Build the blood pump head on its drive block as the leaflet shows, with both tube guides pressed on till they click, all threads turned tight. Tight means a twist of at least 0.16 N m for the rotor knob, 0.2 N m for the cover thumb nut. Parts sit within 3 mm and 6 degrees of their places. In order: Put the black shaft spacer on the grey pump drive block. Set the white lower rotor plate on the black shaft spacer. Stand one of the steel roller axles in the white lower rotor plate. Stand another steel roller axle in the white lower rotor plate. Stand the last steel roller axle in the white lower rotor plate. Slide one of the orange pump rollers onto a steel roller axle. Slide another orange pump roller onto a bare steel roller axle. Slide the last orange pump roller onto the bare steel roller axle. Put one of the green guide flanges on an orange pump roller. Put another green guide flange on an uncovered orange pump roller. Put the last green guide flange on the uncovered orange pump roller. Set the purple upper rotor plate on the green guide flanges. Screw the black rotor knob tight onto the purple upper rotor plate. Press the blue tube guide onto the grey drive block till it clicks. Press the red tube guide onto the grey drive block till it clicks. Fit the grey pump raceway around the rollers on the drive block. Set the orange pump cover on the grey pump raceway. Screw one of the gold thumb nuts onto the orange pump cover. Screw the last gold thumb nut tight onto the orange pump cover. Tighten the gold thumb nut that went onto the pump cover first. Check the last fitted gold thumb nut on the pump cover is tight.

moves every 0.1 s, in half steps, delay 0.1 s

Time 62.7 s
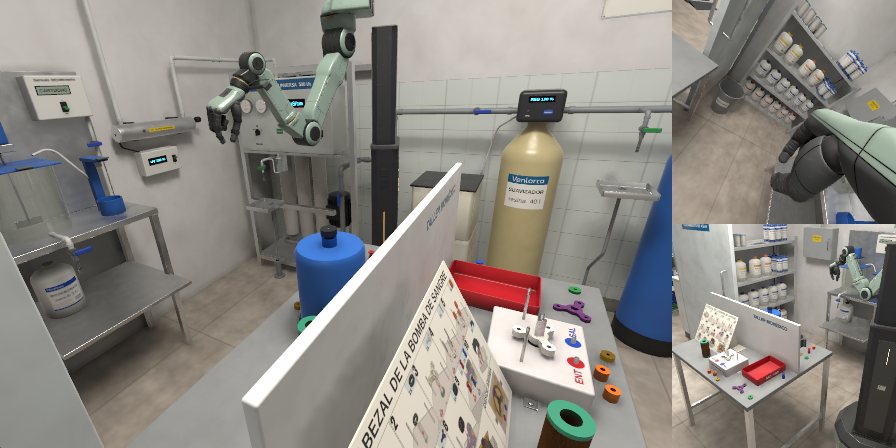C524 R405542532487599509434498425009t519536649i521575650m508553590r486549580e465549597

R501500498 B548503565
B549503567
B550503567
B550504568
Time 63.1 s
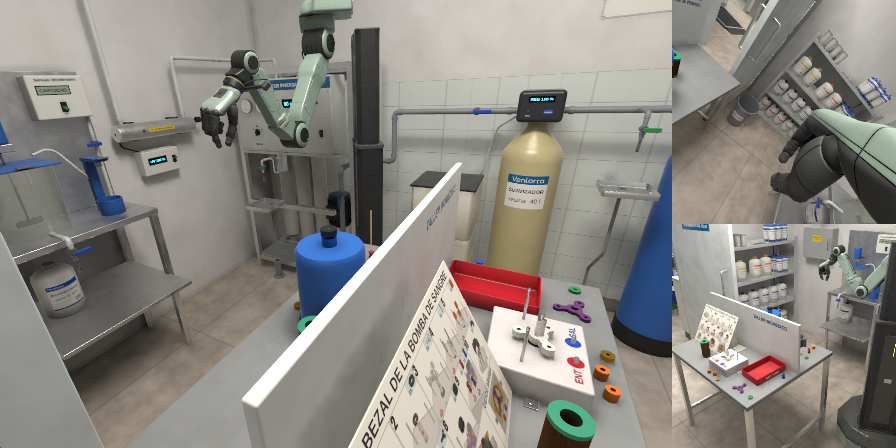C524 R408542511485599506451498413009t519536649i521575650m508553590r486549580e453549588

B550504569
B549504567
B549504566
B549504565
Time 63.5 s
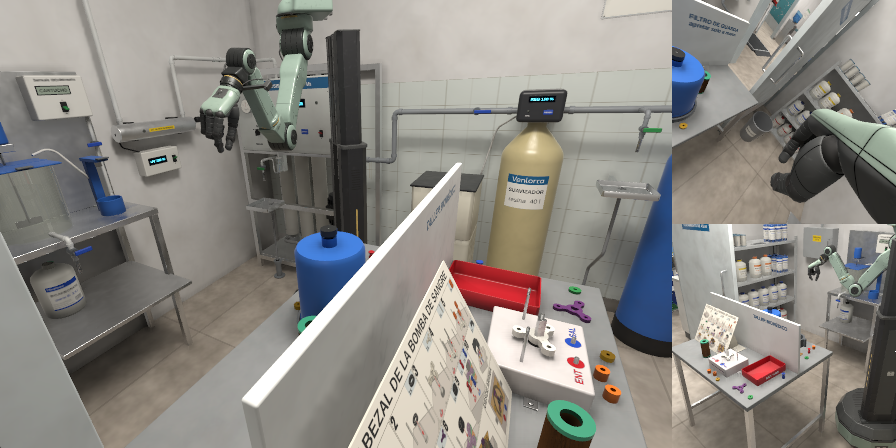C524 R416542491485599503471498404009t519536649i521575650m508553590r486549580e444549575

B548503564
B547503562
B545503562
B544503560
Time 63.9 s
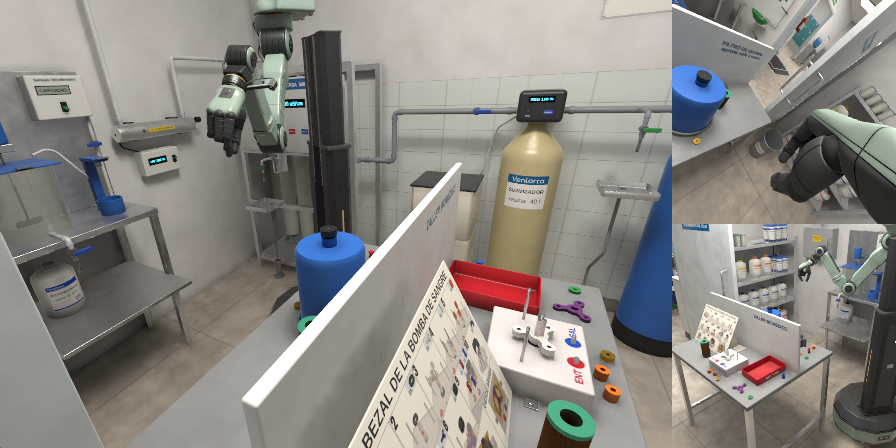C524 R427542474484599500491498400009t519536649i521575650m508553590r486549580e437549562

B542503557
B540503554
B537503550
B535502546
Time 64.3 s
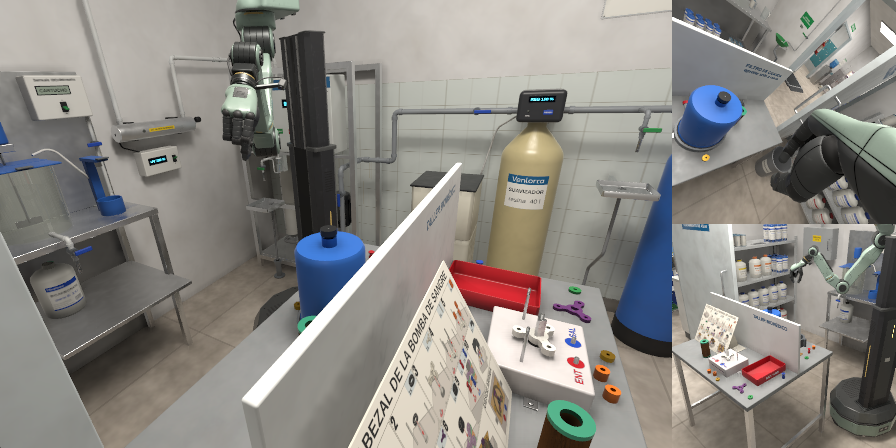C524 R441542461485599497510498401009t519536649i521575650m508553590r486549580e433549549

B533502542
B530502539
B527502535
B524502529
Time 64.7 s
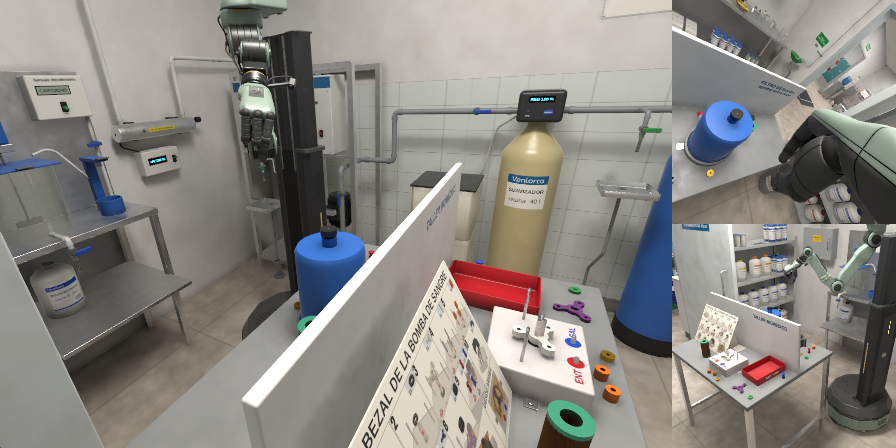C524 R453542452485599494525498403009t519536649i521575650m508553590r486549580e432549539

R499498503 B521501524
B518501519
R498500501 B515501517
R498500501 B511501513
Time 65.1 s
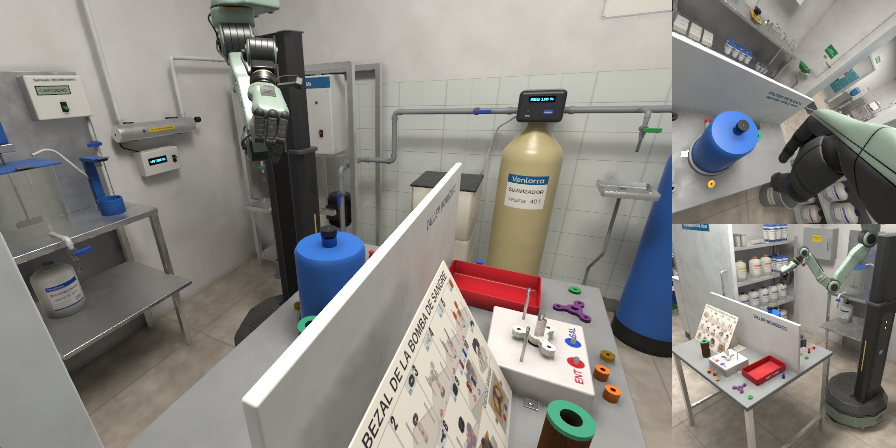C524 R460542448486599493533498406009t519536649i521575650m508553590r486549580e432549532

B507501509
B504501506
hold
hold
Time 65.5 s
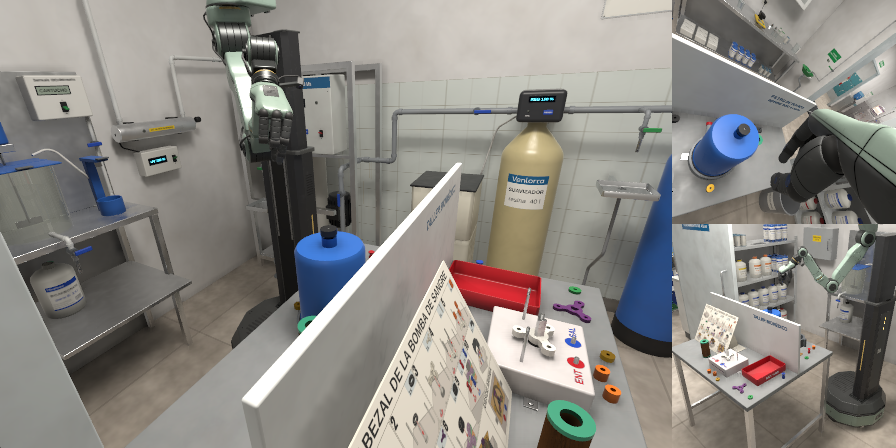C524 R462542446486599493536498407009t519536649i521575650m508553590r486549580e432549529

B500500500
B501500502
B504500507
B507500512
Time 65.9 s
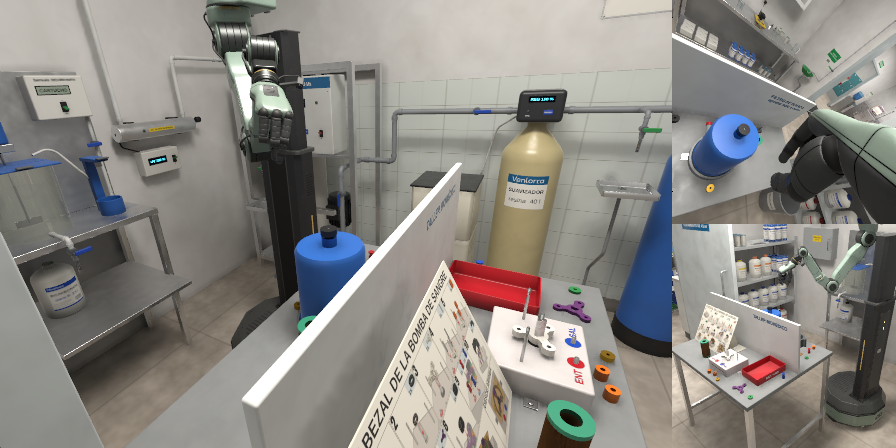C524 R462542446486599493536498407009t519536649i521575650m508553590r486549580e432549529

B509500515
B512500519
B515500524
R500500500 B517500527
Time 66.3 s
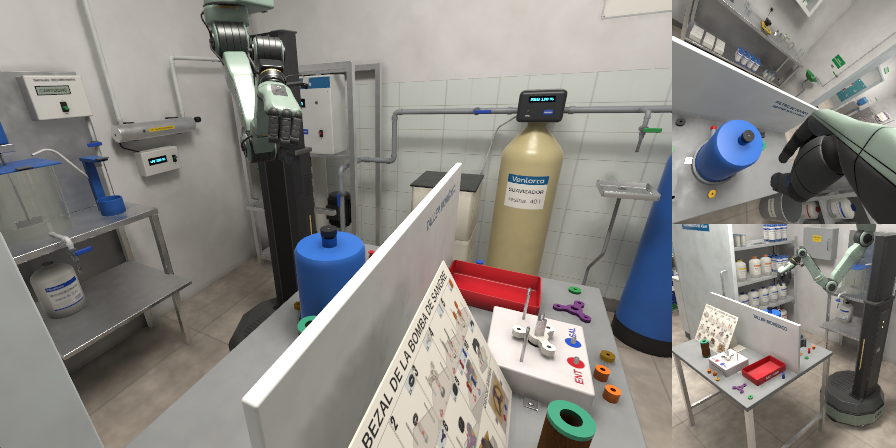C524 R468542445487599492541498409009t519536649i521575650m508553590r486549580e433549526

B519500532
R502500500 B522501537
B524501541
B526501543
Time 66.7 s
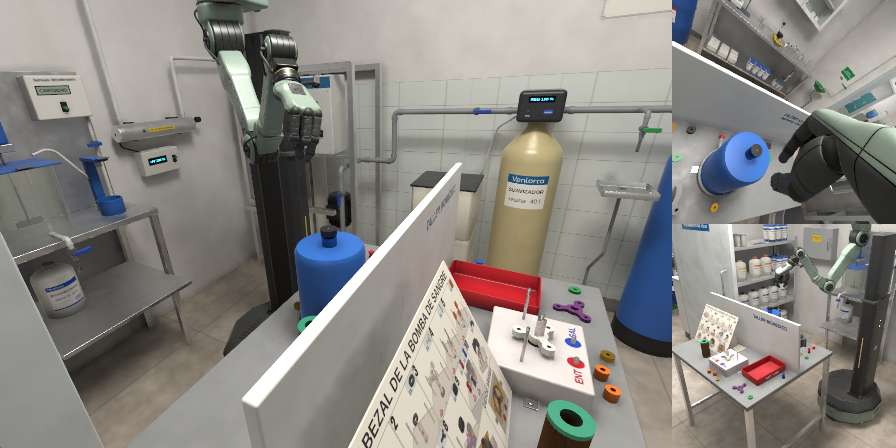C524 R480542444488599490551498414009t519536649i521575650m508553590r486549580e436549521

B528501547
B531501551
B532501554
B533501557
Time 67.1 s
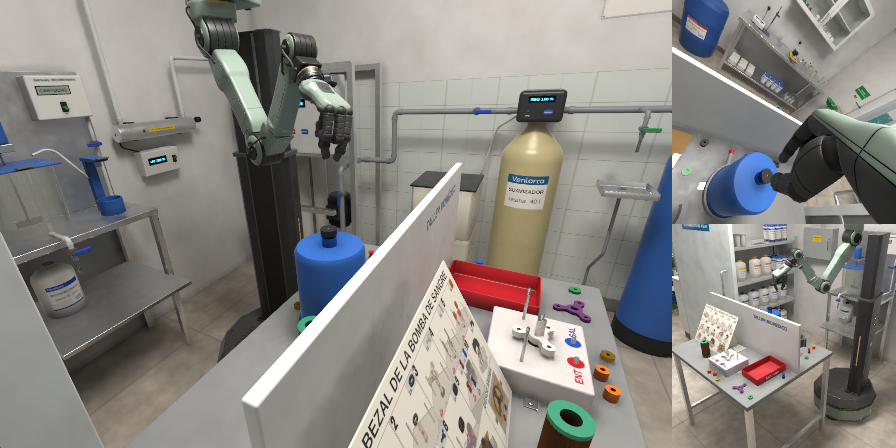C524 R496542444489599489564498423009t519536649i521575650m508553590r486549580e441549513

B534502561
B536502564
B537502564
B537502565
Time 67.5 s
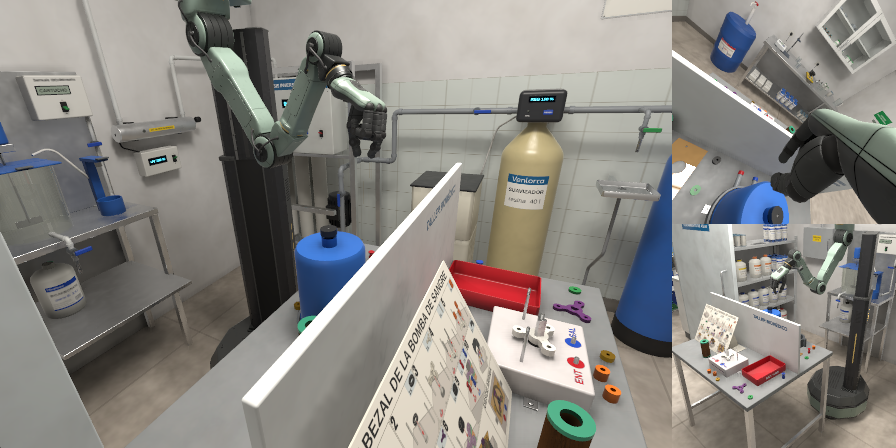C524 R516542448491599487577498436009t519536649i521575650m508553590r486549580e449549506

R500500500 B538502567
B538502568
B538503569
B538503569
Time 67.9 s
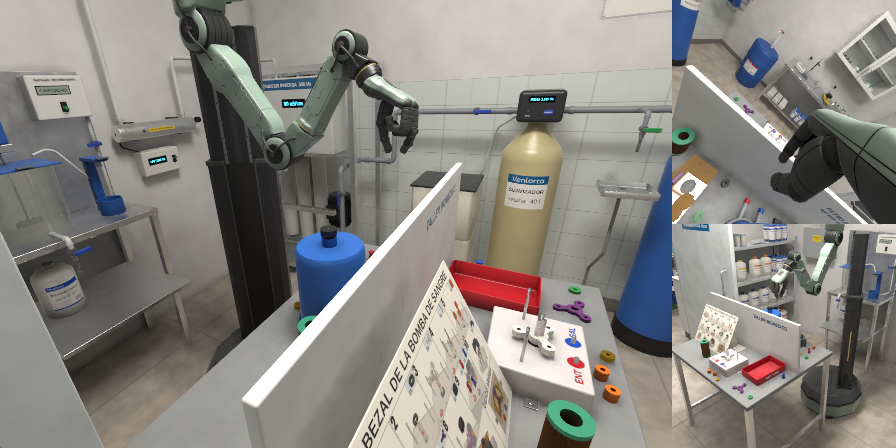C524 R537542456494599485589498454009t519536649i521575650m508553590r486549580e459549499

B538503567
B538502565
B537502564
B536502564
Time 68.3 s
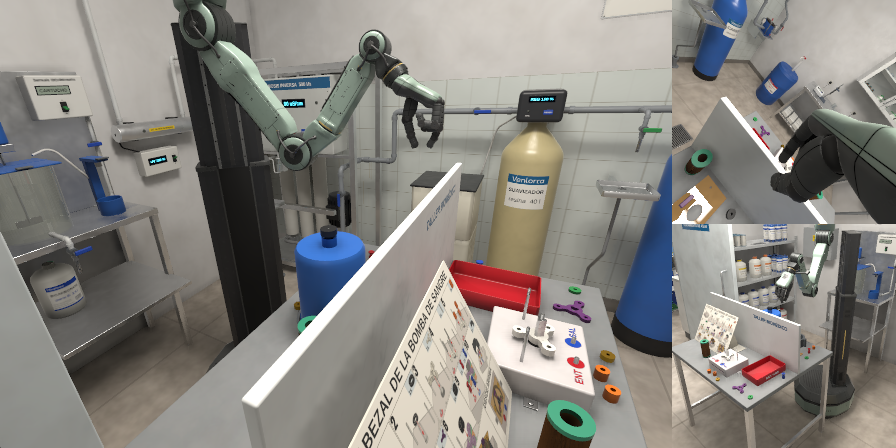C524 R555542469498599484597498474009t519536649i521575650m508553590r486549580e471549494

B534503562
B533502559
B532502555
B530502553
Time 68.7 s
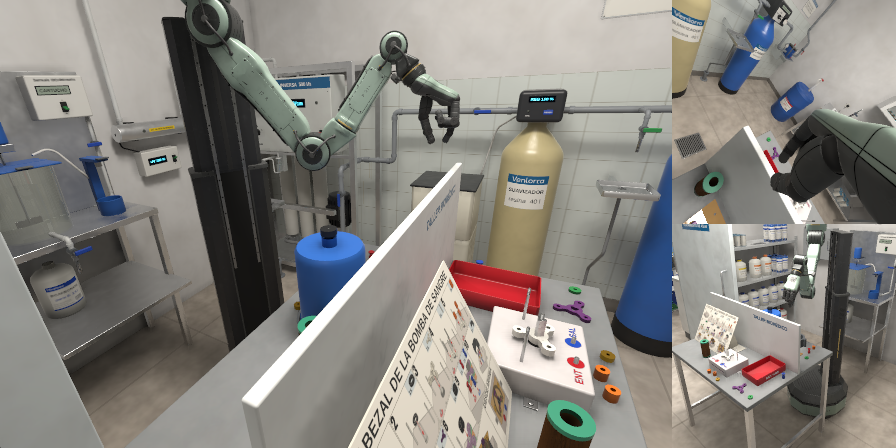C524 R570542485501599484600498493009t519536649i521575650m508553590r486549580e482549493

B528502550
R500500500 B526502545
B524502540
B522501536
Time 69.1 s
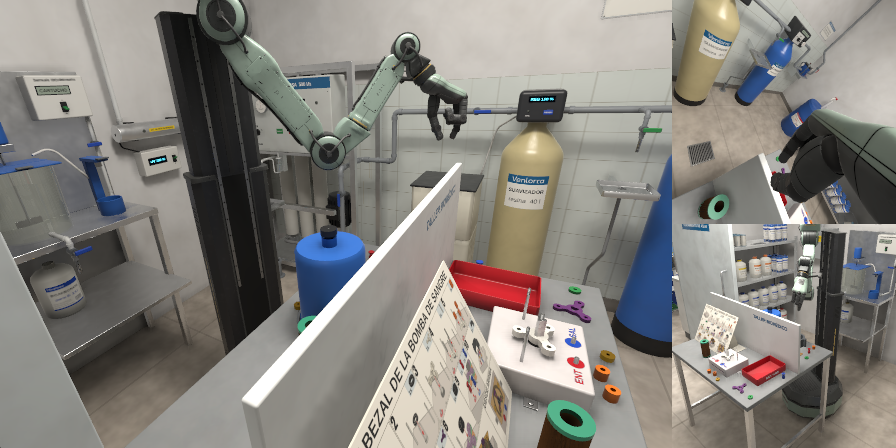C524 R579542500503599485600498510009t519536649i521575650m508553590r486549580e491549493

B520501531
B517501529
B514501525
B512501520
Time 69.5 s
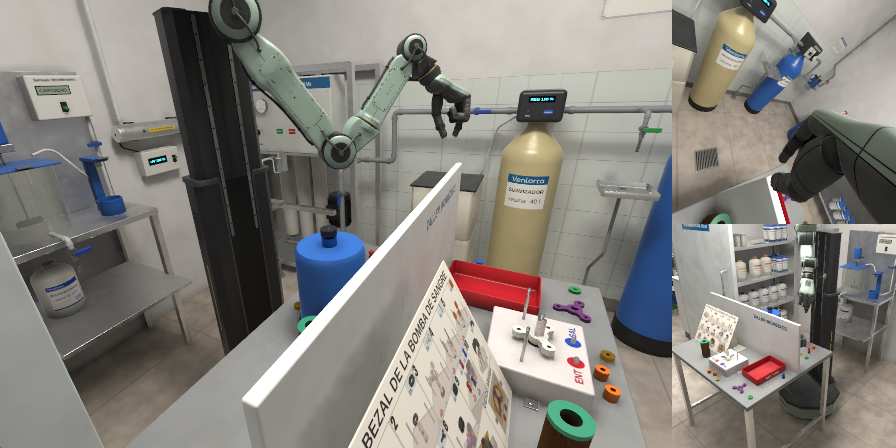C524 R585542510505599485598498520009t519536649i521575650m508553590r486549580e497549494

R498500501 B509501516
R498500496 B506501512
B503501508
B502501506
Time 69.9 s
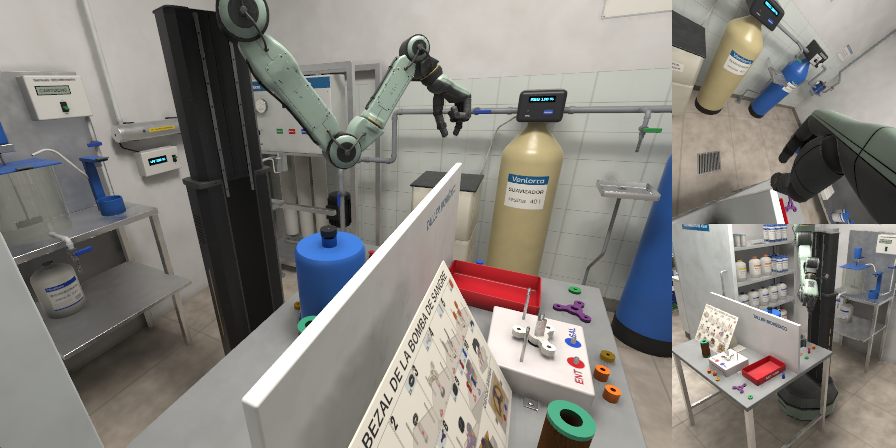C524 R587542514506599485597498525009t519536649i521575650m508553590r486549580e500549494

B506501514
B512501528
R503500503 B519501538
B523502543
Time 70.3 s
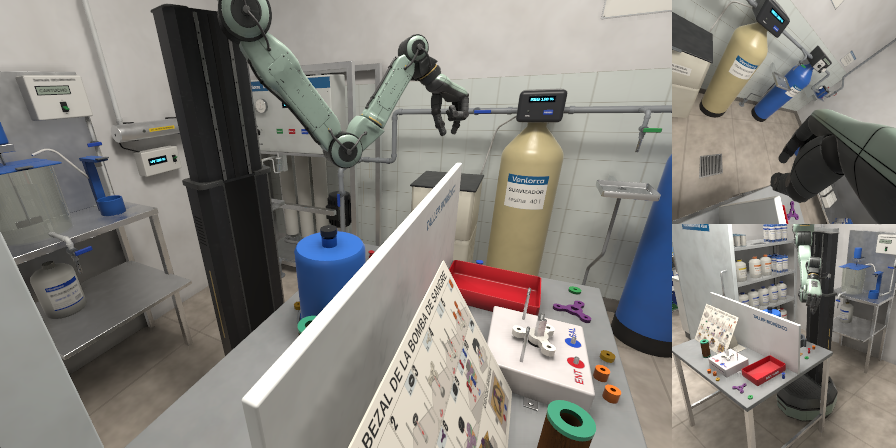C524 R586541521507599486595498530009t519536649i521575650m508553590r486549580e502549495

B525501545
B523501541
B519501535
B514501526
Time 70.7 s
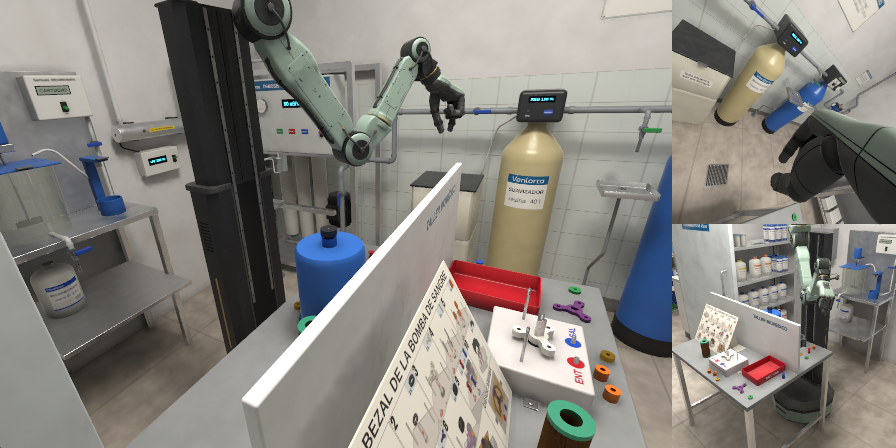C524 R590542538508599487590498544009t519536649i521575650m508553590r486549580e509549500

B507500513
R500500498
hold
hold
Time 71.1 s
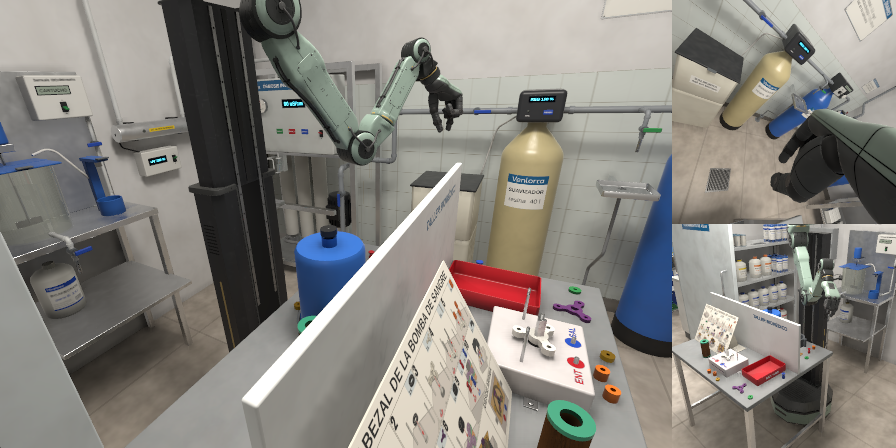C524 R590542542509599487587498549009t519536649i521575650m508553590r486549580e512549501

hold
hold
hold
hold
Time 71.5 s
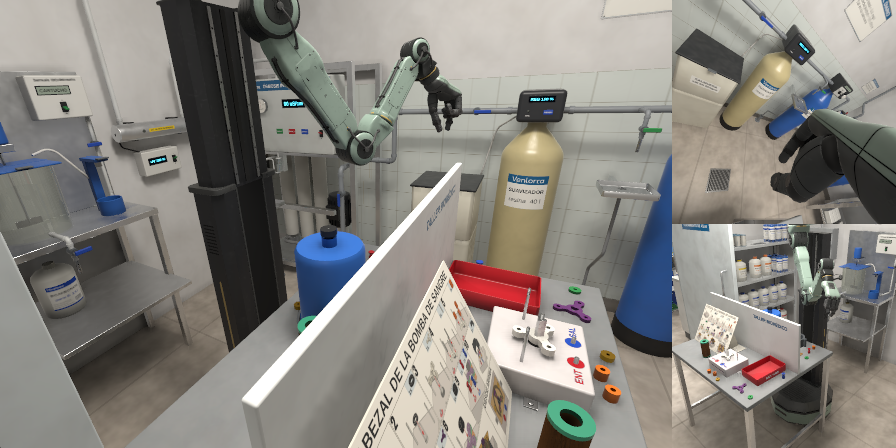C524 R590542543509599487587498549009t519536649i521575650m508553590r486549580e511549501

hold
R490504481500498500500
R481512460502496500500
R473520439504494500500
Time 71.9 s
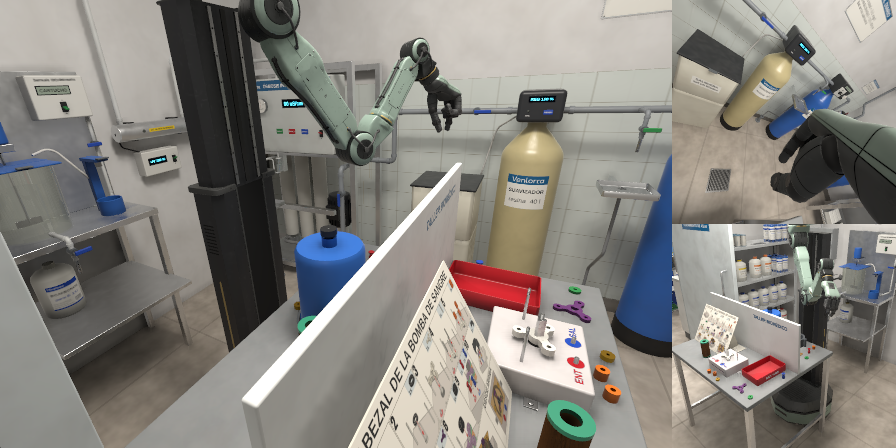C524 R589542542509599487587498550009t519536649i521575650m508553590r486549580e511550500

R467522423504492502500
R462526414502490502500
R459530408502490502500
R457532408502492502500
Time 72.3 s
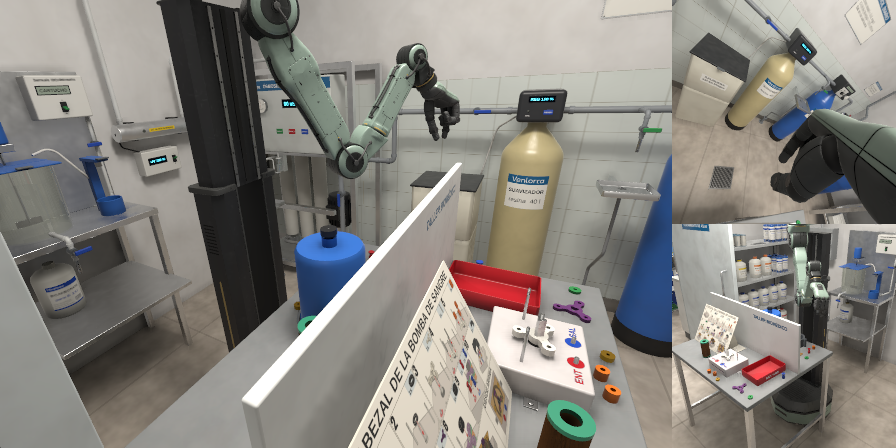C524 R582547526510599491584496555009t519536649i521575650m508553590r486549580e503557489

R457530408502492502500
R457530406502492502500
R457530404500492502500
R457528406500492502500
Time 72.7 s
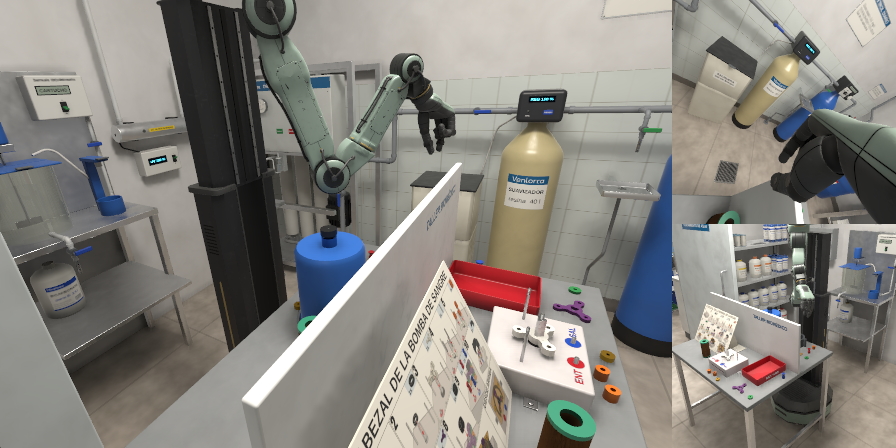C524 R572554505511599494580495560009t519536649i521575650m508553590r486549580e490563476

R457528406498494500500
R455526409498496498500
R453524409498496496500
R453524409496496496500
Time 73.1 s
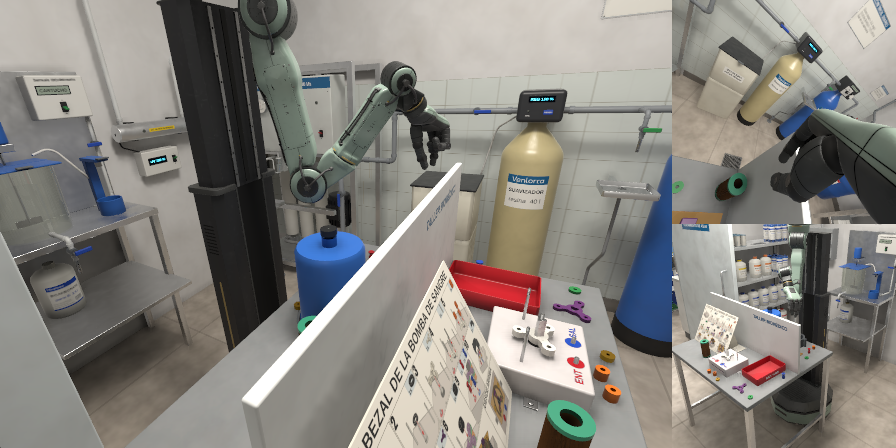C524 R562560484512599495577494564009t519536649i521575650m508553590r486549580e476566470

R453526411496496496500
R456526417496498496500
R456524421493498495500
R457524423493500495500
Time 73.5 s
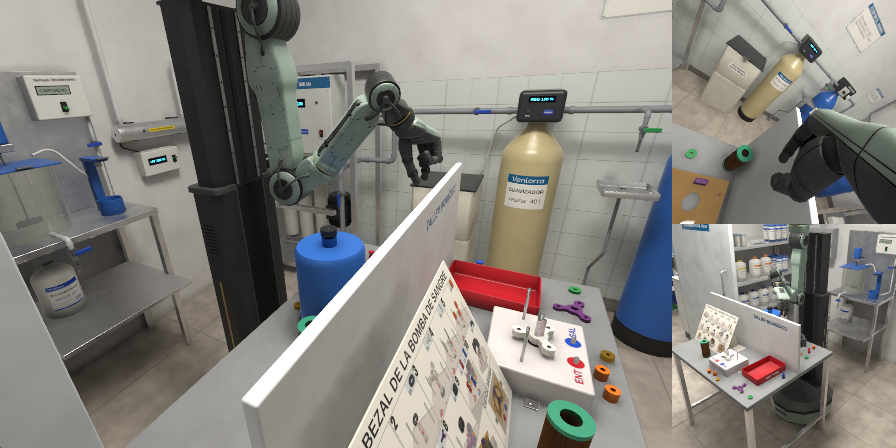C524 R552565465516598494574492566009t519536649i521575650m508553590r486549580e464567470

R457526425495500495500
R455526425495500493500
R455528425495502493500
R455528427495502493500
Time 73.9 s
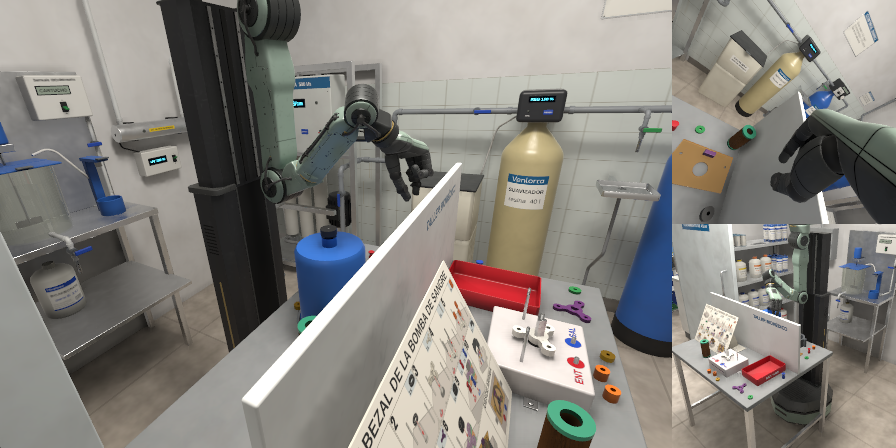C524 R542570448523597491573489567009t519536649i521575650m508553590r486549580e457567475

R453530429495504491500
R453532429495504491500
R451534429495504491500
R449536425493506489500
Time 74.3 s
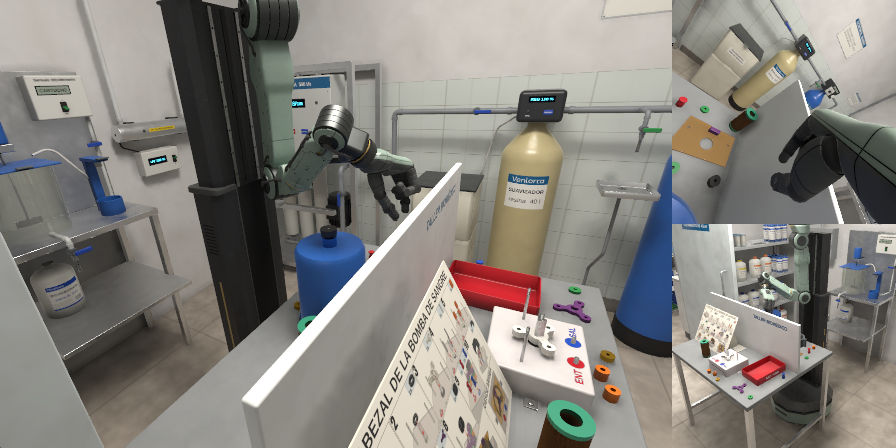C524 R532576432531594488574484566009t519536649i521575650m508553590r486549580e457566480

R449540423493506489500
R446544422493506491500
R442548420491506491500
R442552422491506493500
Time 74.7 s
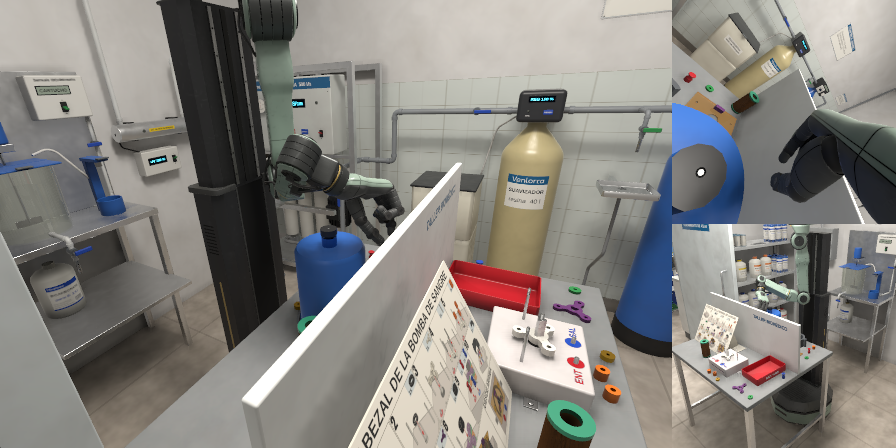C524 R521585415540590483574479563009t519536649i521575650m508553590r486549580e460566480

R445554424491504495500
R447556424492502499500
R451560423
R455562423495498507500
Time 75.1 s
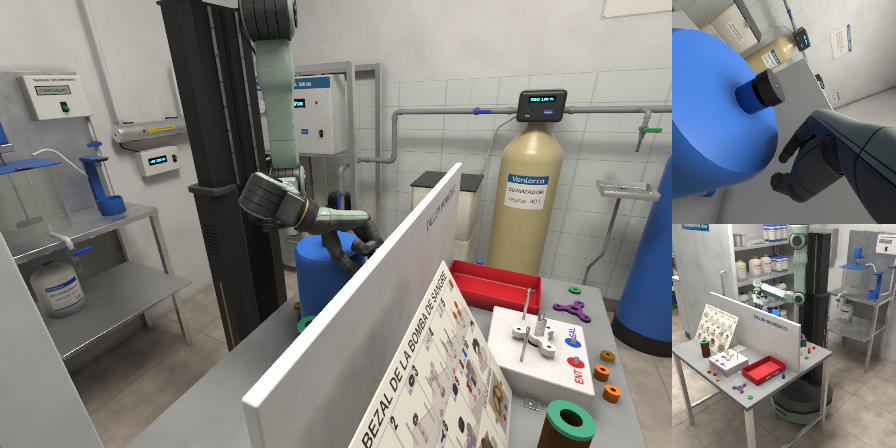C524 R508596398545586477575478563009t519536649i521575650m508553590r486549580e462567473

R459564422495494511500
R461564422498490514500
R467562421500488518500
R473558423500484520500
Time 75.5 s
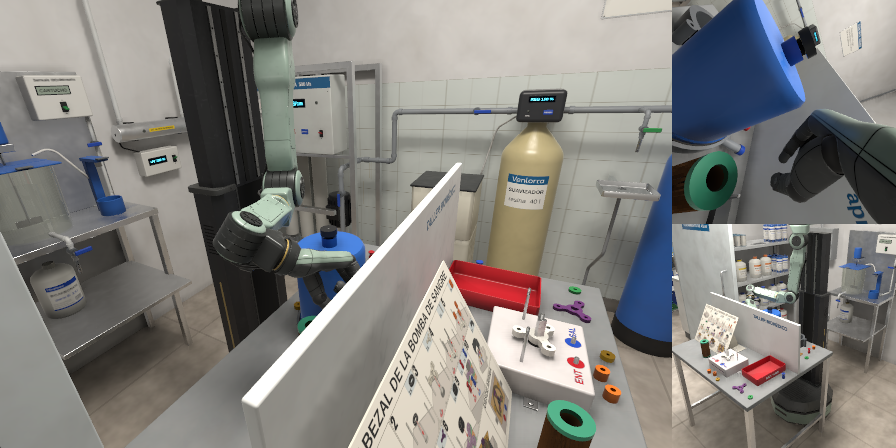C524 R499610382542588477573483567009t519536649i521575650m508553590r486549580e461566456

R479552426501480524500
R488540431503478526500
R495530438503476524500
R498522448503476522500
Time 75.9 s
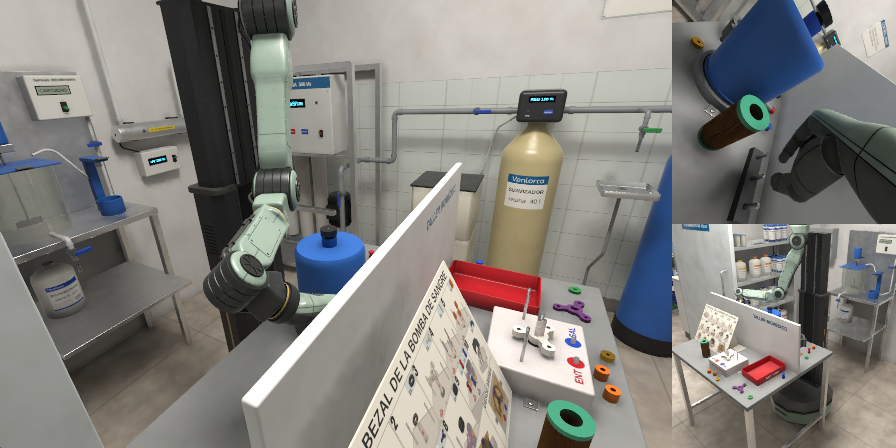C524 R494622365530594484564493577009t519536649i521575650m508553590r486549580e461559433

R499518458502478520500
R499520472502484516500
R500522484501490510500
R501516494
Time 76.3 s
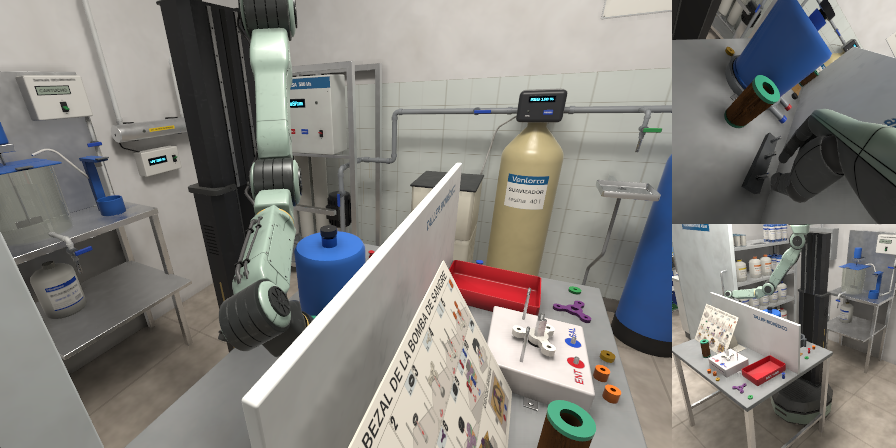C524 R493628356518598491551499586009t519536649i521575650m508553590r486549580e465550415

R500504500498498502500
hold
hold
R502514498500502500500
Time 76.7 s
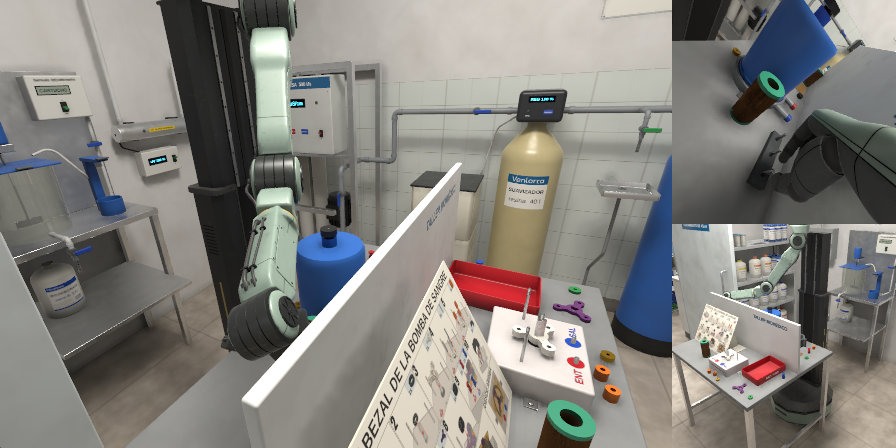C524 R493630355516598491548500588009t519536649i521575650m508553590r486549580e466549413

R502526498
R502528498
R502524500
R500514500
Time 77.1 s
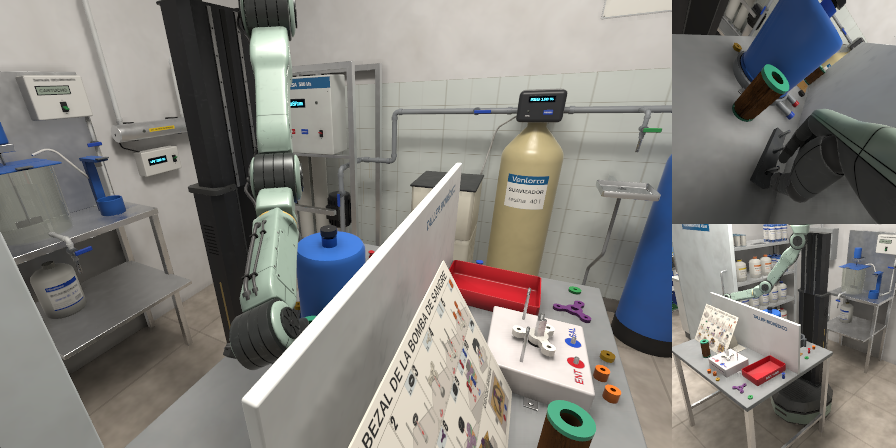C524 R493634355516598491549500587009t519536649i521575650m508553590r486549580e467547411

R500504500
hold
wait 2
Rt500502500
Rt500505500i500497500
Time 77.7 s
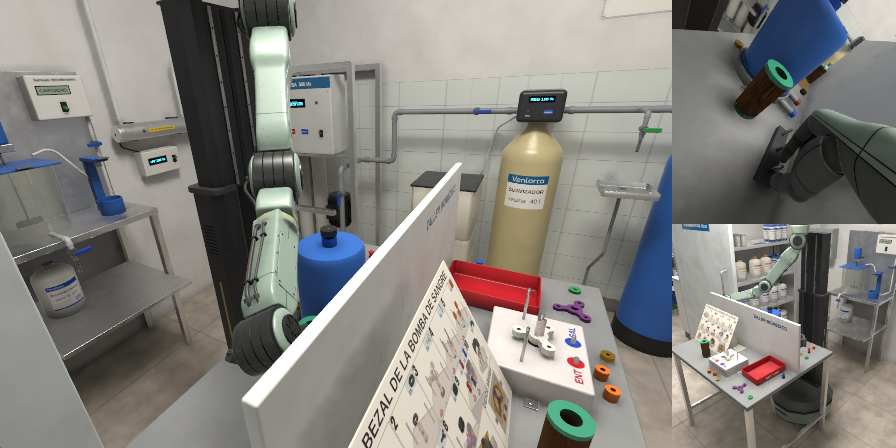C524 R493636355516598491549500587009t519536649i521575650m508553590r486549580e467546410

hold
Rt500504500i500497500
Rt500504500i500497500
Rt500504500i500497500
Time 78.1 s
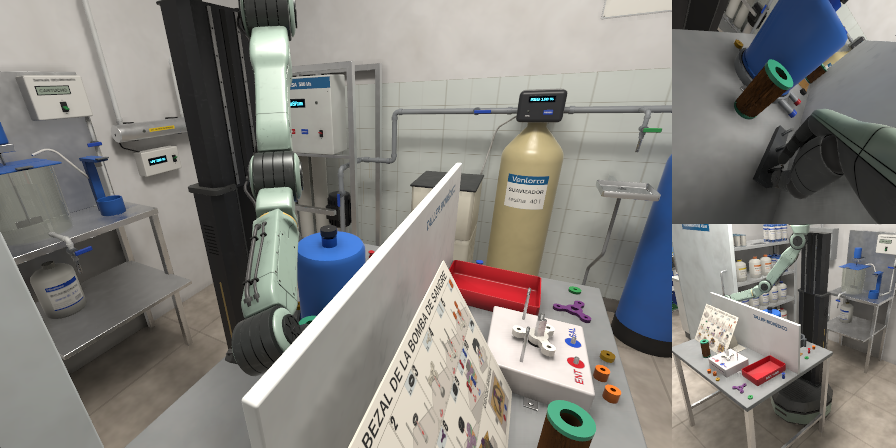C524 R493636355516598491549500587003t520541649i521573650m508553590r486549580e467546410

Rt500504500i500496500
Rt500504500i501496500
Rt499500500i500500501
Rt500504498i500496498m500500499r500500499
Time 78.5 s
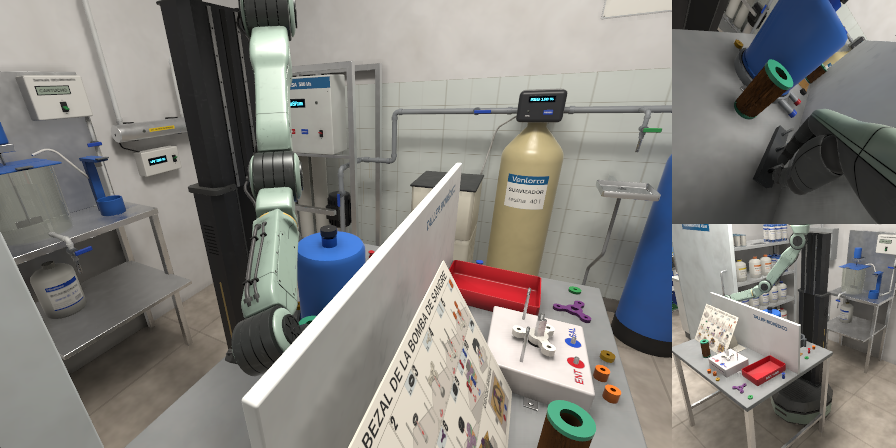C524 R493636355516598491549500587000t520545649i521569650m508553590r486549580e467546410

R498500500t501509497i501491497m500499496r500500496
Rt502512496i502488496
Rm500500496r500500496
Rt502512496i502489496m500500496r500500497
